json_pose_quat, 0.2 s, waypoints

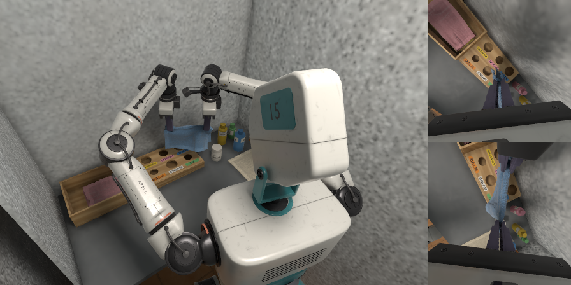R 537 19 1040, 21 -2 -98, 93 -30 21, 4. L 581 162 1040, 21 -4 -98, 93 -30 21, 8. Base. Camera -226 286 1666, 70 -28 -66, -34 -94 4
{"right": {"position": [0.537, 0.019, 1.040], "rotation": [0.072, 0.802, 0.588, 0.078], "gripper": 0.004}, "left": {"position": [0.581, 0.162, 1.040], "rotation": [0.077, 0.802, 0.588, 0.073], "gripper": 0.008}, "base": [0.000, 0.000, 0.000]}

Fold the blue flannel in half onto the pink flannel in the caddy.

{"right": {"position": [0.537, 0.017, 1.040], "rotation": [0.073, 0.802, 0.588, 0.077], "gripper": 0.000}, "left": {"position": [0.581, 0.163, 1.040], "rotation": [0.076, 0.801, 0.590, 0.075], "gripper": 0.005}}
